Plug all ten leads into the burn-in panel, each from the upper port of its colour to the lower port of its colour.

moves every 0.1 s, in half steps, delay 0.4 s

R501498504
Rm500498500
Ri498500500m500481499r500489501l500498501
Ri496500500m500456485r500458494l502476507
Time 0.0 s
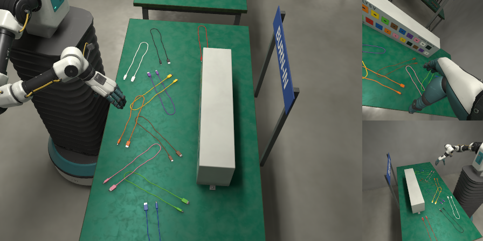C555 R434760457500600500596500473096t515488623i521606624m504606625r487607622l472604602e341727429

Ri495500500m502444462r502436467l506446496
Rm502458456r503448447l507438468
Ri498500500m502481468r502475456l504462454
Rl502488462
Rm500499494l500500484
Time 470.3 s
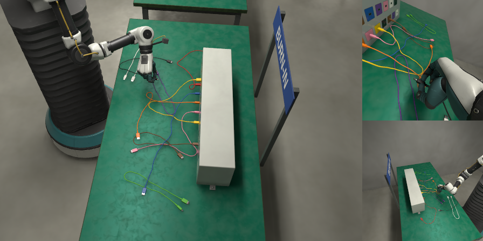C555 R474810526528596494478500402001t518534607i519554609m506546562r490543556l478542551e390769527

B483466518
B484468517
B485469516
B486472515
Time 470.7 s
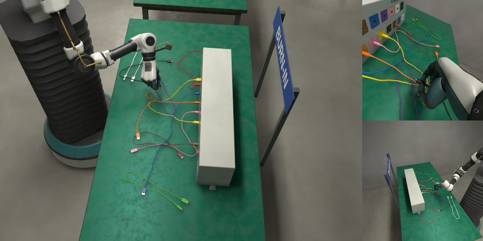C555 R478810517528596495483500401001t518534607i519554609m506546562r490543556l478542551e396769511

B487474514
B488476512
B490478511
B491481510
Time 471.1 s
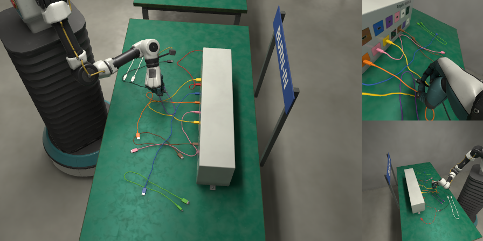C555 R484810507529596497489500401001t518534607i519554609m506546562r490543556l478542551e401769498

B492484508
Rt500510494l501500500 B493487507
B494490506
B496493504
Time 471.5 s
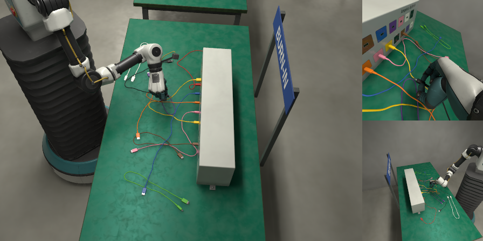C555 R488810500529596498493500400001t518534607i519554609m506546562r490543556l478542551e406769489

B498495502
hold
hold
hold
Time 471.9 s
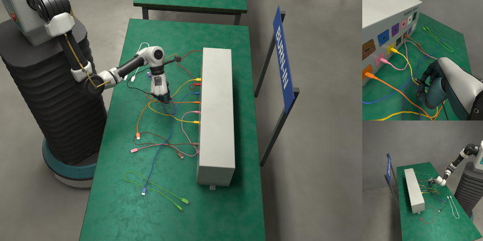C555 R491810497529596499495500400001t518534607i519554609m506546562r490543556l478542551e409769483

hold
hold
hold
R507504481
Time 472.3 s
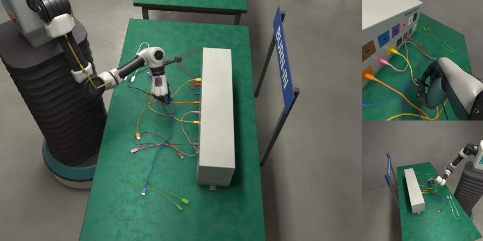C555 R492810496529596499495500400001t517534607i519554609m506546562r490543556l478542551e409769482

R518512457
R529520431
R535524418
R538526410t500511492i504484487
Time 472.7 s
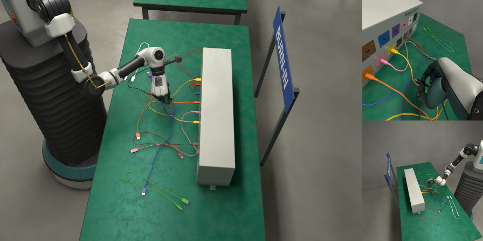C555 R492810496529596499495500400001t517534607i519554609m506546562r490543556l478542551e409769482

R539526408t501514491i505481485
R538524410500502500500t501517489i505479483
R536524414t502519487i506477480
R529518431t502522484i506475477
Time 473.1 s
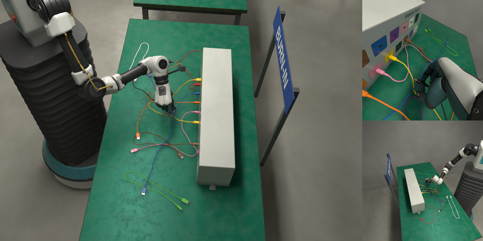C555 R497814484529596499495500400001t517534607i519554609m506546562r490543556l478542551e413763472

R520512453t503524482i507474475
R511504476
Rt502520486i506476479r500500499
Rt501516489i505479482m500500499r500501498l500501499
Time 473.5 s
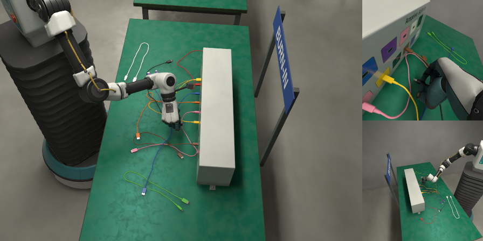C555 R504819467528596499495500400001t517534607i519554609m506546562r490543556l478542551e418756465

R498496502t501512492i504482486m500500498
Rt500509493i503484488m500500499
R504496501499500496500r499500500
R516496500499498492500
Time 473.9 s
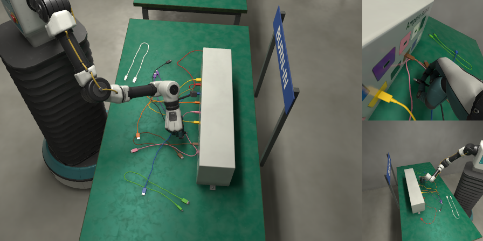C555 R508822458528596499495500400001t517534607i519555609m506546562r490543556l478542551e420754464

R528498500499496490500m500500501r500499501l501499501
R533498501498496488500
R533498501498496488500
R532496499498496488500
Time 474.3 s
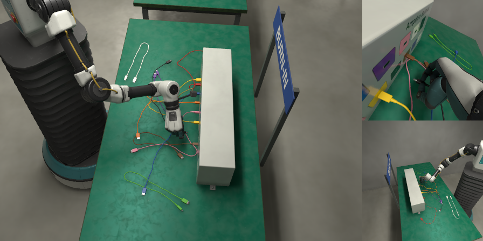C555 R508822458529596499495500400001t517534607i519554609m506546561r490544554l478543550e420754464

R528496498499496490500
R520496499499498492500
R512498500
R510496503
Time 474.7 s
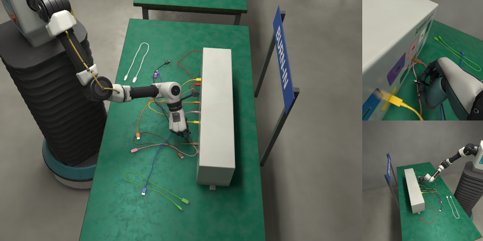C555 R515822458536593499497500400001t517534606i520554609m506546562r490543556l478542550e421756467

R507496503500500498500
R502496502
Rt503512493i504482486m500499501
Rt503515491i504480483
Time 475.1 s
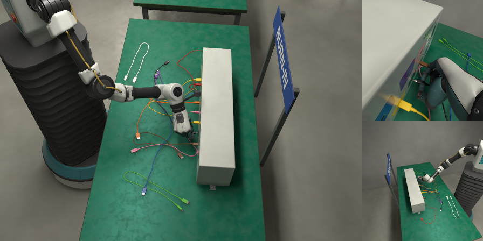C555 R520822457541591499499499400001t517534606i520554609m506546562r490543556l478542550e423757470

Rt504517489i505478481
Rt504516491i505479483
R496496503t504518488i505477480
R492496503500502500500t505521486i506475477
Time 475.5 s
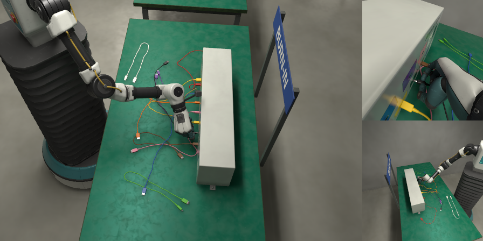C555 R521822457542591499499499400001t516534606i519554609m506546562r490543556l478542550e424757471

R490498501502508502500t505519487i506477479
R492500501507516503500t504515491i505480483m500501498r500501499l500501499
R496500501509518505500t503510494i503483487
R498498502508516503500t503509494i504484488m500501499
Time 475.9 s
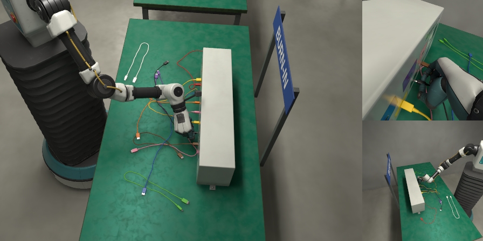C555 R521822458542591499499499400000t516534606i519554609m506545563r490543556l478542550e423757471

R498496500504510501500m500500501l500499501
hold
hold
R498496502
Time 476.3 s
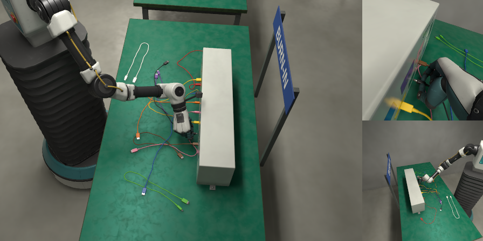C555 R519823458540592499490503401001t517534607i519554609m506546561r490544555l478543550e425757472

hold
hold
R498496500496492501500t500510494r500499501
R500496500494484501500
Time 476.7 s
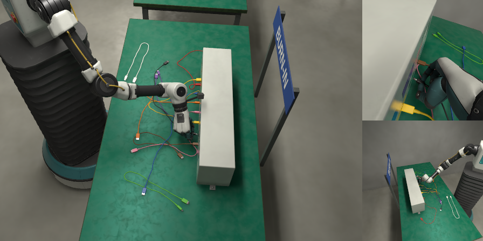C555 R519823457539592499486505401001t519534607i519554609m506546562r490544555l478542551e426756473

R500496500492478499500
R502496500490478499500
R502496502492484499500
R504496501496492499500
hold
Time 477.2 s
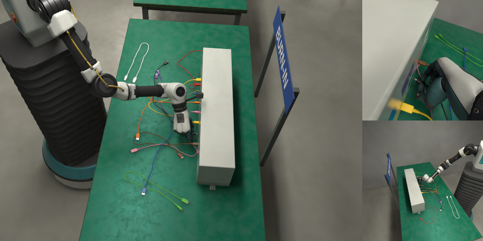C555 R519823457539592499489503401001t519533607i519554609m506546562r490543555l478542551e425757472

hold
hold
R502498502t499510493
hold
